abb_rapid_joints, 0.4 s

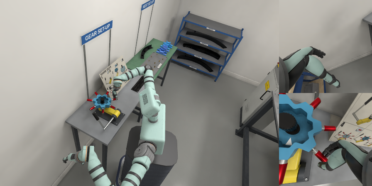R joints 92 104 -88 125 -108 89 -110, 373 -344 128, -29 49 -82, 44 -69 -57, 26, tips 11 20 104, 17 59 105, 3 59 105. L joints 54 91 -22 119 108 -95 73, 478 332 245, 0 0 -100, -100 0 0, 81, tips 13 10 103, 18 -89 104, 3 -89 105. Torso joints 230. Base. Camera 198 737 1301, -2 -72 -69, -98 -12 15
T_ROB_R: MoveAbsJ [92.0,104.5,-88.5,124.8,-108.0,89.4,-109.8], vmax, fine, tool0;
T_ROB_R: g_MoveTo 26.2;
T_ROB_R: Set_thumb [10.9,20.5,104.3];
T_ROB_R: Set_index [16.6,59.3,105.4];
T_ROB_R: Set_middle [2.9,59.3,105.4];
T_ROB_L: MoveAbsJ [54.1,91.0,-22.0,118.5,108.0,-94.9,73.2], vmax, fine, tool0;
T_ROB_L: g_MoveTo 80.6;
T_ROB_L: Set_thumb [12.7,10.3,103.3];
T_ROB_L: Set_index [17.8,-89.0,104.3];
T_ROB_L: Set_middle [3.4,-89.5,105.3];
Set_torso [229.7];
Set_base [0.0,0.0,0.0];

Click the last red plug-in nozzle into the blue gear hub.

T_ROB_R: MoveAbsJ [91.5,110.6,-87.7,130.6,-108.2,90.8,-109.9], vmax, fine, tool0;
T_ROB_R: g_MoveTo 31.4;
T_ROB_R: Set_thumb [12.9,17.5,104.3];
T_ROB_R: Set_index [17.5,61.8,105.4];
T_ROB_R: Set_middle [2.9,60.3,105.4];
T_ROB_L: MoveAbsJ [54.1,90.8,-22.1,118.4,107.9,-95.0,73.2], vmax, fine, tool0;
Set_base [0.0,-0.1,0.0];
